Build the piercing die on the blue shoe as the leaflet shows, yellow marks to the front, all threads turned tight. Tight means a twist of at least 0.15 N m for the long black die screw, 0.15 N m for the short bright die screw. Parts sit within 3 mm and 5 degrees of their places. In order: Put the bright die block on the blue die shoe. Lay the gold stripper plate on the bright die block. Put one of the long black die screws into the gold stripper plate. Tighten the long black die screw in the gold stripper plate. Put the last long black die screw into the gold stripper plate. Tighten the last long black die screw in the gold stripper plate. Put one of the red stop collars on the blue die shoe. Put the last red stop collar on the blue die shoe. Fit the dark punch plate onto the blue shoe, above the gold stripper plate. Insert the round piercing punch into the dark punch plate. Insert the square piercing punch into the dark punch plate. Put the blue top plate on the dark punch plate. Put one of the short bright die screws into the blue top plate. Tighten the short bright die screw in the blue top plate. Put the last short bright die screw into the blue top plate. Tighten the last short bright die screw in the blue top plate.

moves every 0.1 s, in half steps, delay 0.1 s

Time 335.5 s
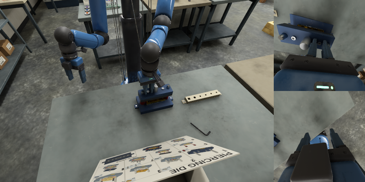C551 R417627377494598480404500529070e440608456 L512632358500600500404500473018e533582435

hold
hold
hold
L501478502
L500458502
L500454500
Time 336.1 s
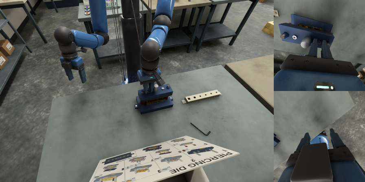C551 R417627377494598480404500529070e440608456 L512629358500600500404500473018e533582435

L500458500
L500474500
hold
hold
L503494503500498500540
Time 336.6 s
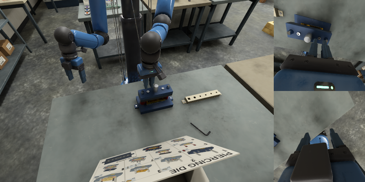C551 R417627377494598480404500529070e440608456 L512622358500600500404500473018e533581434

L511488505500494500540
L528484513500486500540
L545484521498478501540
L565488531491466504540
L579494539482458506540
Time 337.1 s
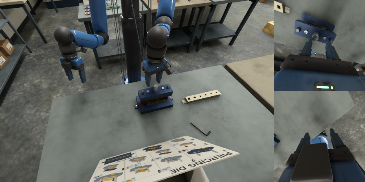C551 R416628377494598480404501529070e440608456 L521618363499600496410497456058e538587439

L586498545480454506536
L585498548482452506500
L580498551484452507500
L578500555486452507500
L575504558488454507500
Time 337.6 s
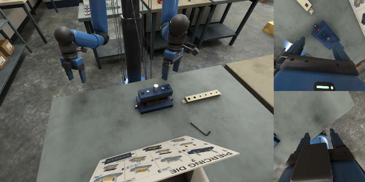C551 R417627377494598480404500529070e440608456 L544618376498598478440482423094e549601458

L570506559492454506500
L559508555497460505500
L546512548499466506500
L532510532499476504500
L516506518502486500500
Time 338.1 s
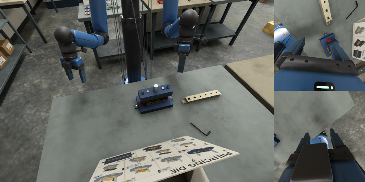C551 R417627377494598480404500529070e440608456 L558620390501596473470475408094e553606471

L506504508
L501502502500500500500
hold
hold
hold
